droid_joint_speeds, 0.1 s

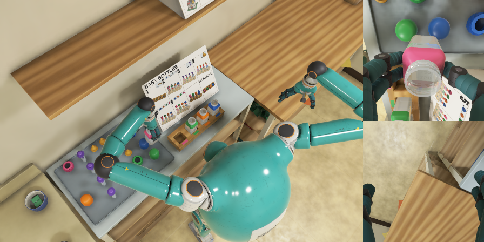R joints 84 146 -58 135 128 -96 -26, 151 -429 282, 0 -1 -100, 75 66 0, 126, tips 0 -75 146, 12 74 147, -12 74 147. L joints 97 70 -80 111 -77 85 69, 416 206 164, -1 0 -100, 99 14 -1, 45, tips 0 31 145, 12 -31 146, -12 -31 146. Torso joints 487. Base. Camera -221 445 1453, 41 -27 -87, -52 -85 2

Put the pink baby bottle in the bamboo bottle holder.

[0.00, 0.00, 0.00, 0.00, 0.00, 0.00, 0.00, 0.00, 0.000, 0.000, 0.000, 0.000, 0.000, 0.000, 0.000, 0.000, 0.000, 0.19, -0.59, 0.04, 0.13, 0.02, -0.02, 0.86, 0.76, 0.000, 0.000, 0.000, 0.000, 0.000, 0.000, 0.000, 0.000, 0.000, 0.000, 0.000, 0.000, 0.00]
